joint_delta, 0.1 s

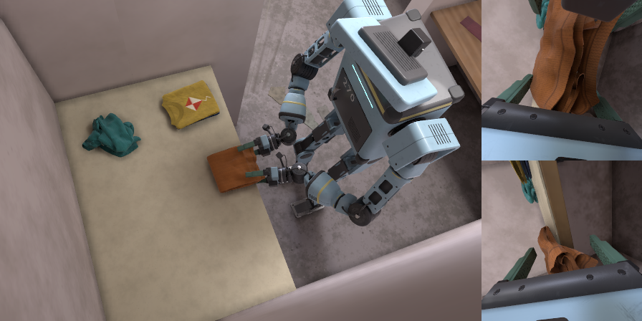R joints 24 14 -68 82 -60 -61 8, 453 -59 -3, 96 -2 -27, -27 0 -96, 104. L joints 28 22 -73 83 -63 -46 18, 456 58 -10, 93 -25 -25, -26 0 -97, 107. Torso joints 511. Base. Camera 842 534 1670, -21 -31 -93, -94 31 11

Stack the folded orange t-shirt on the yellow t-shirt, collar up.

R504509490517511487494494 L503509490522514485488493 B500500500
